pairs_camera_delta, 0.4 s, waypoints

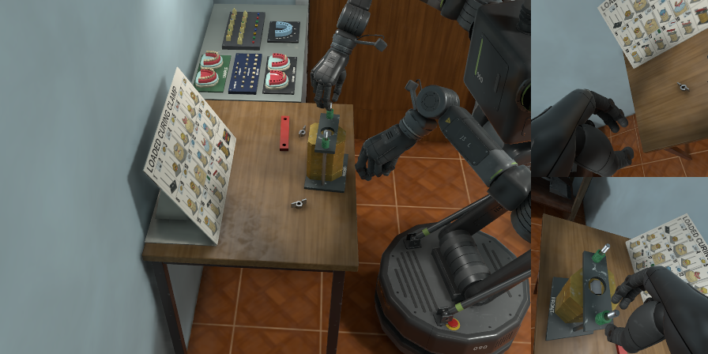R 178 -207 1644, 3 71 70, -65 54 -53, 28, tips 15 26 124, 24 69 125, 7 69 125, -10 41 64, -22 39 58. L 256 -12 1382, 2 71 70, 99 -12 9, 28, tips 14 -26 124, 24 -68 126, 6 -68 125, -10 -41 66, -22 -39 59. Base. Camera 1219, -3 -71 -70

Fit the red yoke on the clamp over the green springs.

R: position x=-39 y=-24 z=+29 rotation rx=+0.3 ry=+11.9 rz=+12.1 grip=+4 thumb thumb_x=+1 thumb_y=-2 thumb_z=+0 index index_x=+0 index_y=+2 index_z=+0 middle middle_x=+0 middle_y=+2 middle_z=+0 ring ring_x=+0 ring_y=-1 ring_z=+2 little little_x=+1 little_y=+0 little_z=+1 | L: position x=+1 y=+0 z=+0 grip=-1 thumb thumb_x=+0 thumb_y=+0 thumb_z=+0 middle middle_x=+0 middle_y=+0 middle_z=+0 ring ring_x=+0 ring_y=+0 ring_z=+0 little little_x=+0 little_y=+0 little_z=+0 | base forward=+0 left=+0 turn_left=+0.0
